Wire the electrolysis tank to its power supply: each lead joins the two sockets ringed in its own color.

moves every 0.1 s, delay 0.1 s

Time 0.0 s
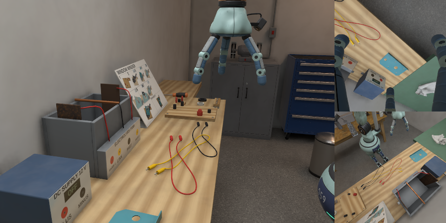C518 R536524406500600500493500400142t500418647i571541647m429541647e621457422

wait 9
R499501501t500501500i499500500m501500500
R495505506500503499500t500512500i490494500m510494500
R491510513500508498500
R485519520498519498500t500510499i491495499m509495499
R482526524495530497500t500507499i491495499m509495499
R482529526493538497500t500506500i490495500m510495500
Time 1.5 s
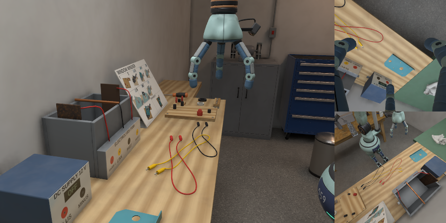C518 R532529411502600498479499402123t500430647i560535647m440535647e617459422

R482529525493541497500t500505500i490494500m510494500
R484528522493542496500t500506500i489494500m511494500
R485527521492542496500t500507500i490494500m510494500
R486525520492541496500t500508500i490494500m510494500
R487524519492541495500t500508500i490494495m510494495
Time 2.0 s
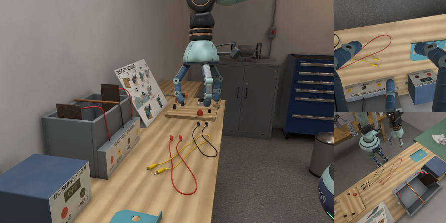C518 R523545424502598482417492445093t500440646i545526647m455526647e606463427

R488523518492541495500t500509500i490494492m510494492
R488524518492541494500t500509500i488493487m512493487
R488523517491541493500t500511496i489494490m511494490
R488523516490541492500t500512492i490494494m510494494
R488523516490540492500t500512489i491495498m509495498
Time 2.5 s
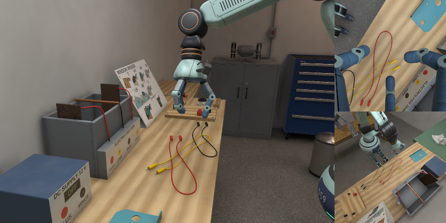C518 R515558433494594468402501522057t500455646i528516634m472516634e598468433

R488523517490540492500t500513490i490494500m510494500
R488523517490540491500t500510494i496497500m504497500
R488524516489540490500t500507497i496497500m504497500
R488525516489539490500t500505499
R488526516488539489500t500505500
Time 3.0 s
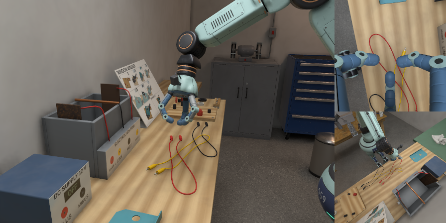C518 R509569441483590460440523576030t500472633i518510633m482510633e592473440

R487527517488539489500t500504500
R486528517488538489500i499500499m501500499
R485531518487537489500t500504498i496498497m504498497
R484534518487537489500t500501499i499500499m501500499
R484534516489532490500t500503499i497498499m503498499
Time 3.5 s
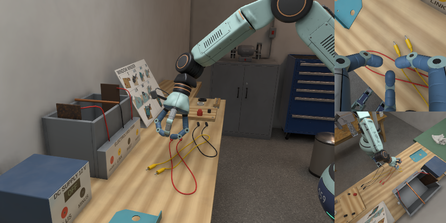C518 R502584450470585457511548587022t500478633i515509632m485509632e584482447

R486532513491525492500t500503501i502501502m498501502
R490525507494515495500t500502500i499499500m501499500
R494516502498506498500t500501501i502501501m498501501
R497508500
hold
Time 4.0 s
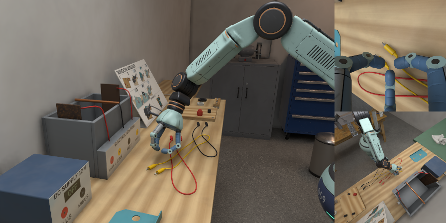C518 R494601457464583458555556562017t500482632i514508632m486508632e577492452

hold
hold
R495509493499501501500
R490518487499502501500
R491521489
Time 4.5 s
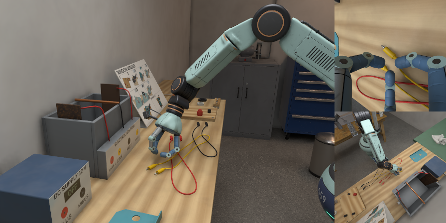C518 R493604455462583458555556561019t500482633i515508632m485508632e575494452

R495519494
R498514498
R500510500
R500506500
R500504500
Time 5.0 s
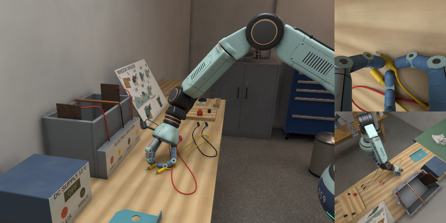C518 R491611453462583458555556561019t500482633i515508632m485508632e571499452

Ri500502501m500502501
Rt500505500i496499501m504500501
hold
Rt500505500i495499500m504500501
Rt500499500i495498500m505499501
Ri495498500m505499500
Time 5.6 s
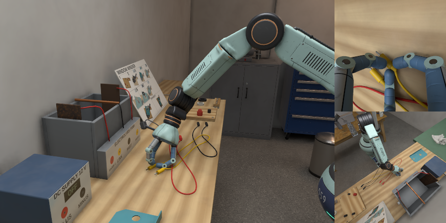C518 R491611453462583458555556561012t500485632i512506633m488506632e571499452

Rt500500499i499500499m501501499
Rt500504498i497499497m503500497
Rt500506498i495498496m506499496
Rt500504499m505499497
hold
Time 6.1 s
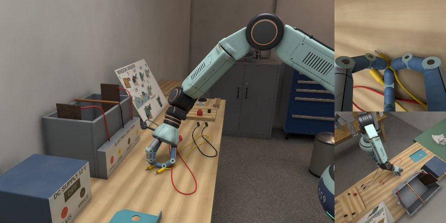C518 R491612453462583458555556561008t500486631i510505632m489504632e571500452

hold
hold
R500500499
R500496499
R500490500
R500485500t500502500i494498496m506498497
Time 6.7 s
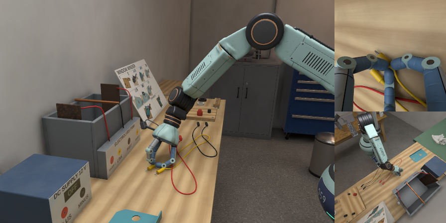C518 R491611453462583458555556561006t500488630i509504632m489504632e572499452

R500484500m507498496
R500484500t500503499i493497495m508497495
R500487501i492497495m508497495
hold
R500499500
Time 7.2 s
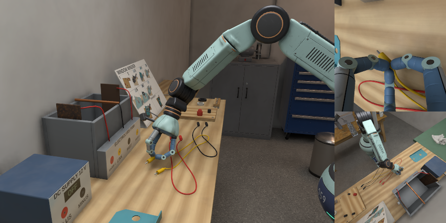C518 R491603453462583458555557561005t500490630i510504633m490504632e574494451

Rt500502500i492496494
Rm508497495
R501497502500501500500t500502500i490496493m510496494
R502493507t500503499i489496492m511496493
R504489516500507501500
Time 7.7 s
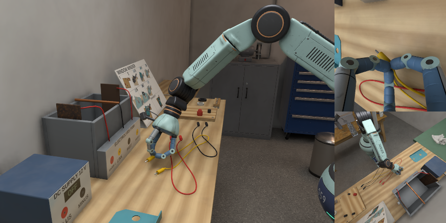C518 R491603453462583458556557561003t500492629i509503633m490503632e575494451

R507488528499516500500i488495492m511496492
R508488536498525500500
R507489540496531500500
R506491543495535500500t500503499m512496492
R504495543494537500500
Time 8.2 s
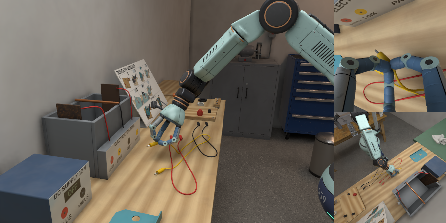C518 R494596469449581472573558536002t500493629i509503633m490503633e581487453

R501498543494537500500
R496503544495535501500
R490508539496529502500
R485512529497520502500
R485512518499511502500
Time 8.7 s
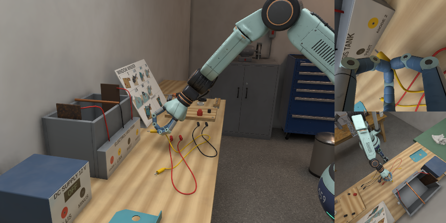C518 R493596493438579501577560479002t500493629i509503633m490503633e583487456

R488510509500504503500
R492506503501501502500
hold
R499500500
hold
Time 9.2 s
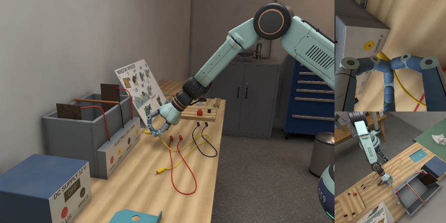C518 R488601498437577506573562471002t500493629i509503633m490503633e580492459

hold
R495499500500498500500
R491498501499497499500
R492499502
R494500502
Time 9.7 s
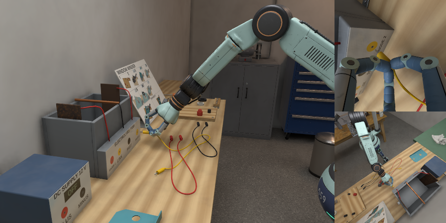C518 R485600499437578504574562472002t500493629i509503633m490503633e579494459

R494501500
R494502498
R494502500
R494499502501500501500
R493498502502501506500
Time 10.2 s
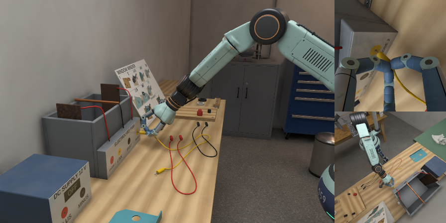C518 R482601499437578504574561472002t500493629i509503633m490503633e577496460

R491498501503502512500
R491499503503502511500
R490499504502501507500t500503499i487494491
R487499504
R484499504
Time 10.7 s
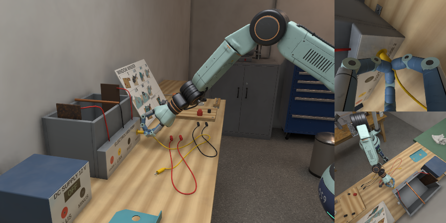C518 R480600500427568508564572474002t500495629i509505633m490505633e577497460

R487499503i488492491
R500502500500500500500t500498501i492493495m510494495
R500503500t500497502i493494496m509494496
R498502501t500498501i492495495m509495495
hold
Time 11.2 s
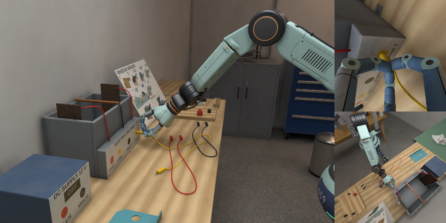C518 R479601500428568508565572474003t500494630i509505633m489505633e576497460

Rt500501500i491495494m510495494
R496501502t500501499i490495493
R493501502t500502499i489495493m511495493
R490500503500500501500i489494492m512494492
R487500504t500502499i488494492m513494492
R485501504t500502498i487493491m514493491
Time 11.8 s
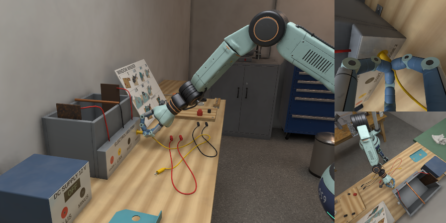C518 R479601500428568508565572474003t500494629i509505633m489505633e576498460

R483501504t500501499i488492492m514492492
R482502504t500498502i492493496m510493496
R483502504t500497502i493493497m509493497
hold
R485503504
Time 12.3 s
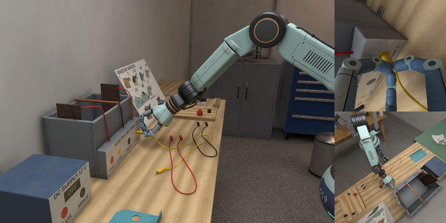C518 R478600500427568508564572473005t500496628i509509632m488509632e576499460

Rt500499501
R497503501500500500500
hold
hold
hold
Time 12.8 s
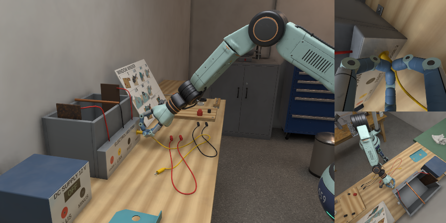C518 R479600500428569507565571474006t500492631i509507633m488507633e576497460

hold
R498501501500500500500
hold
hold
R497501501
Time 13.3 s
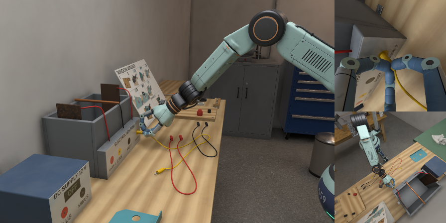C518 R479600500428569507565571474005t500492631i509505633m488506633e576497460

hold
R499501500
hold
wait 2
R500500500
hold
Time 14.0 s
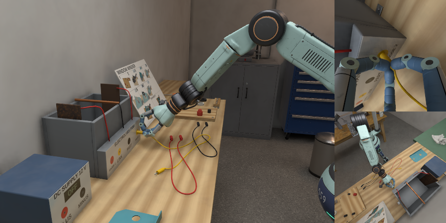C518 R479600500428569508565571474005t500491631i509504633m489505634e577497460

hold
Rt500502498i491496494m510496494
R499501501
R496501502t500500499i494498495m507497495
R492501503t500496502i500501498m502501498
Rt500493502i504504499m498503499
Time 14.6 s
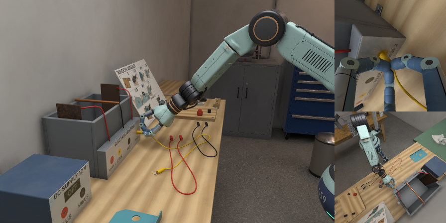C518 R479600500428569507565571474004t500492630i509504633m488505633e576497460

Rt500493503i505503500
Rt500496501m498500500
R498501501t500495501i504502500m497501500
R499499501t500493502i502501500
R502498500t500492502
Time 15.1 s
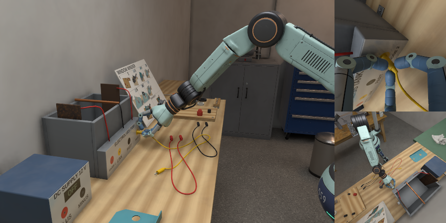C518 R478600500427568508565572474015t500487630i514509632m485509633e576498460

R506494499t500492503m499500500
R510491497t500493503m501500500
R512490493t500498501
R512490488500498499500t500502500
R515491477502491497500t500503499
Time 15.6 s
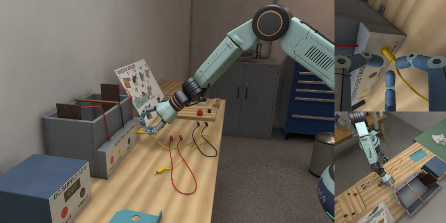C518 R482596498427568507565571474021t500479633i515509632m485509633e579493459

R519492466504483496500t500503499
R521494459506474495500
R520497456507468495500
R519500457507466495500
R517503458507466495500
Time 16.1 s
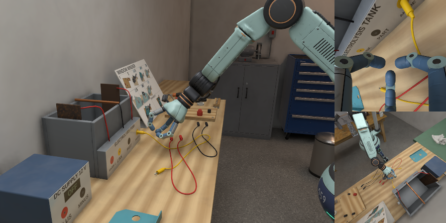C518 R492593478434574485573567511019t500482632i515509632m485509633e584485454

R515505458507465495500
R514508457506466494500
R511513461505471494500
R507515468503478495500
R503514479501487497500
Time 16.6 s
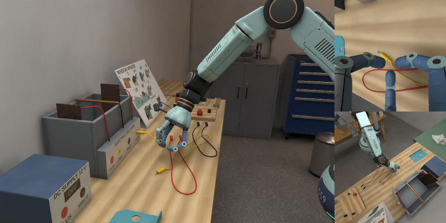C518 R500597455458582462559557558019t500482632i515509632m485509633e582485450

R500511490499495498500
R499506496499498499500
hold
hold
hold
R498510493500502500500
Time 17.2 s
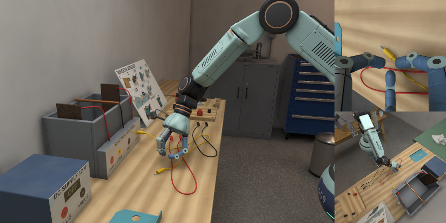C518 R500601451463583458555556562019t500482632i515509632m485509633e579488449

R495519487500503500500
R495521488
R496518494
R498514498
R499510500
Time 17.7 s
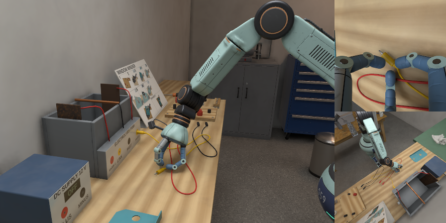C518 R498609447462583459557556561019t500482632i515509632m485509633e575492448

R500506500
R500505500t500505500i496498500m504498500
Rm504499501
R499504499
Rt500499500i496499500m504499501
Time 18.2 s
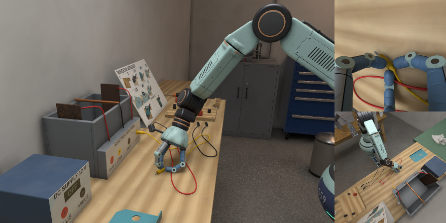C518 R498611447462583459557556561013t500485632i513506632m487506632e574494449

Ri496498500m500501500
Ri496498500
Ri496498500
Ri500501500
Rt500502499i498499498m503501499
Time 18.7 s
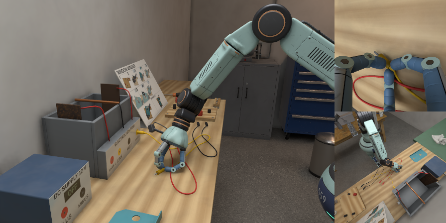C518 R498612447462583459557556561010t500484632i508504632m487505631e574494449

Rt500504499i496498497m505500498
hold
hold
hold
hold
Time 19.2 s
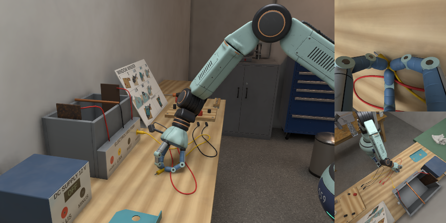C518 R498612447462583459557556561008t500486631i508504632m488505631e574494449

hold
R499499499
R499494499
R499488500t500502500i495498497m506498498
R500484500
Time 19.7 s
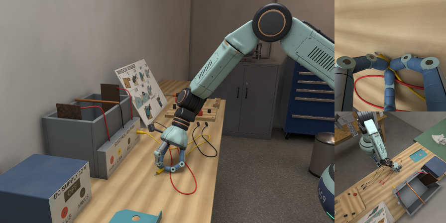C518 R498611446462583459557556561007t500487631i508504632m488505631e574493448

R501483500i494498497
R501485500
R500491501t500501500m506498497
Ri493498496
R500500500
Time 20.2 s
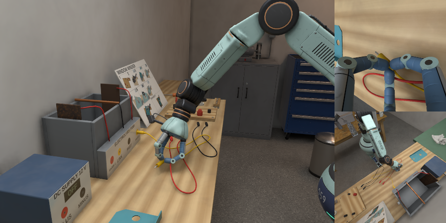C518 R498603446462583459556556561006t500489631i508503633m489505632e578489447

Rt500501500
hold
hold
Rt500501500
Ri493497495m507498496
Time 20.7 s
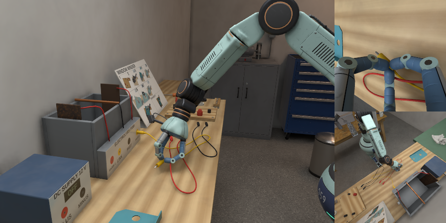C518 R498603446462583459556556561005t500489631i508503633m489505633e578489447

hold
hold
Rt500501500
hold
hold
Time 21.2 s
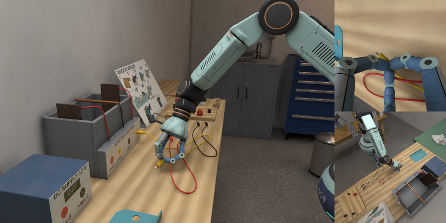C518 R498603446462583459556556561005t500490631i508503633m489505633e578489447

hold
R495494501501501502500m507498496
R489489502502503503500t500502499i491497494m508497495
R484487503504515502500i490497494m509497495
R482487503505528501500
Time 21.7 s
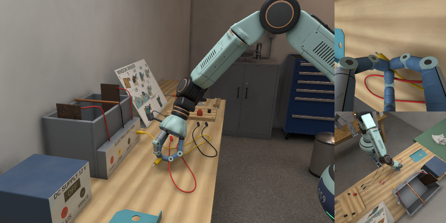C518 R496601447459583461556556561004t500491630i508502633m489504633e578488446

R482489503505536502500t500502499i490497493m510497494
R483493503505539503500t500503498i489496492m510497493
R484497503504537504500t500504498i488496491m511496492
R484499503503534506500i487495491m512496492
R486502503502529507500
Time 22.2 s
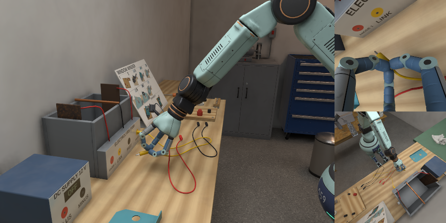C518 R487596450444583495579555526003t500491630i508502633m490503633e581482436

R488504503502524507500
R488506503502520507500t500504498
R489507503501516506500
R489508503501510505500t500503499i488496492m511497493
R490509503501505503500t500502499i489497493m509497494
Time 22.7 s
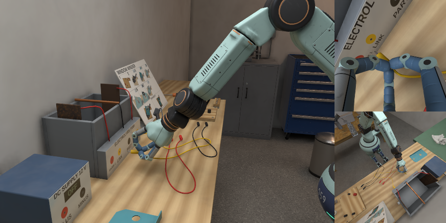C518 R479598453439574527575565489002t500492630i508502634m490503633e576487430

R494506502
hold
hold
hold
R496499503500502502500
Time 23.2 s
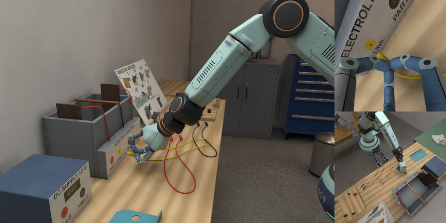C518 R477601454438573531573567486002t500492630i508502634m490503633e573490429

R493499505501504504500
R493499504
R494499502
R494501501500500501500
R494504500
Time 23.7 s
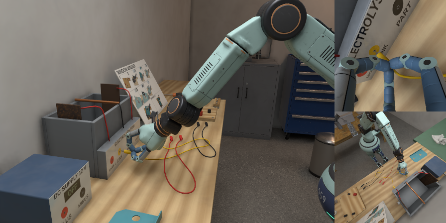C518 R473600456437570534570570484002t500492630i508502634m490503633e572492429

R494502500
R494499502
R493498503501500502500
R491499503502500504500t500503499i488495492m510496493
R490500502t500504498i487495491m511496492
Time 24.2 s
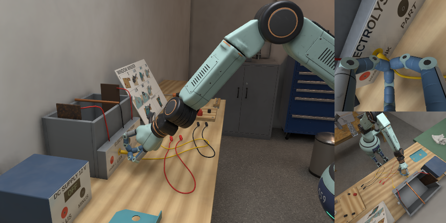C518 R471601456436569534568571485002t500492630i508502634m490504633e570494429

R488500503501499502500i486494490m512495492
R486500504t500504498m512494492
R486500504500500501500
hold
hold
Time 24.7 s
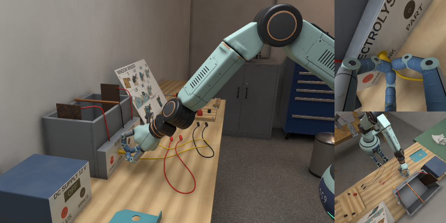C518 R468600456434567534567573486002t500495629i509505634m490507632e569496430

R492502503
R495502502
R499502502
R502502501500500500500
hold
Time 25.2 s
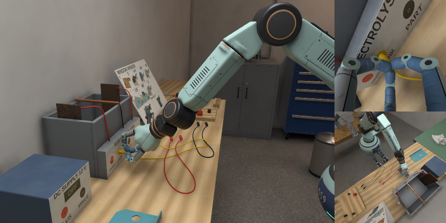C518 R469600456433566534566574486002t500493630i508504634m490505633e569495429

R500501501
Rm513494491
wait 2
Rt500501499i490496492m509497494
Rt500496501i499501496m502501497
Rt500493502i504505498m497503499
Rt500493502i505506499m497504500
R501500500500500499500t500493503i506506500m497504500
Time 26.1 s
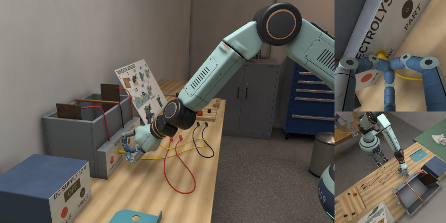C518 R469600456433566534566574486005t500490630i509503632m489504632e569495430

Ri503502500m497504500
Rt500499500i501500500m498503500
Rt500498499i501500500m497503500
R501499500m498500500
R504497499t500499500m499500500
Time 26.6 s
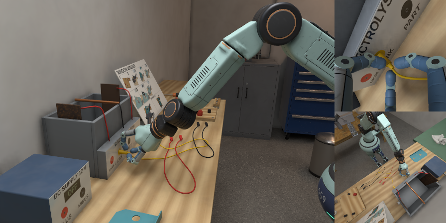C518 R469600456434567534567573486017t500484633i514508632m486509632e570495430

R508493498m500499500
R512491498
R513490502500501500500
R515490509500504500500
R520491521498511500500
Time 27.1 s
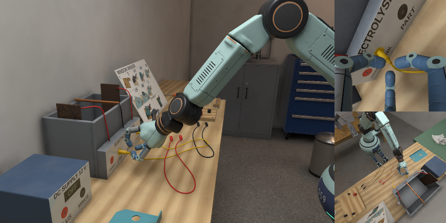C518 R474597456434567534567573486019t500482633i515508632m484509632e573490429

R527492532497518500500
R530494539496526500500
R531497543494533500500
R530499545492536500500
R529502546491537499500
